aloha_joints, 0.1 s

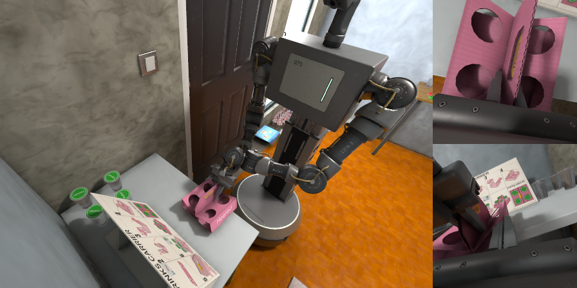R joints -6 -1 -24 72 21 35 15, 512 -135 794, 97 9 22, 13 -98 -17, 1. L joints 37 -3 -75 76 10 -84 70, 548 -57 797, 59 8 -80, 13 -99 0, 13. Torso joints 788. Base. Camera 911 279 1581, -53 -50 -69, -73 68 6
[0.645, -0.054, -1.301, 1.330, 0.176, -1.459, 1.229, 0.12, -0.104, -0.011, -0.414, 1.261, 0.368, 0.617, 0.267, 0.01, 0.788, 0.000, 0.000, 0.000]

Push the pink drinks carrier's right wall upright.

[0.667, -0.054, -1.345, 1.342, 0.198, -1.474, 1.248, 0.13, -0.095, 0.041, -0.451, 1.270, 0.381, 0.553, 0.160, 0.00, 0.787, 0.000, 0.000, 0.001]
